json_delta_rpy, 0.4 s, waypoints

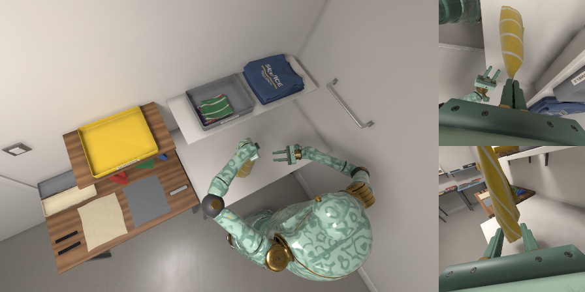R 428 -162 1035, 46 82 -34, 87 -50 -1, 36. L 483 15 1232, 13 -48 -87, 99 -4 17, 2. Base. Camera 212 473 2344, 31 -25 -92, -49 -87 7

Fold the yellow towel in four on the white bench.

{"right": {"position": {"x": 18.6, "y": 12.4, "z": 0.0}, "rotation": {"roll": -0.7, "pitch": 0.7, "yaw": 9.6}, "grip": 0.30}, "left": {"position": {"x": -15.1, "y": 1.7, "z": 0.0}, "rotation": {"roll": 0.0, "pitch": 0.1, "yaw": 0.0}, "grip": 0.03}, "base": {"forward": 0.4, "left": -0.1, "turn_left": 0.0}}
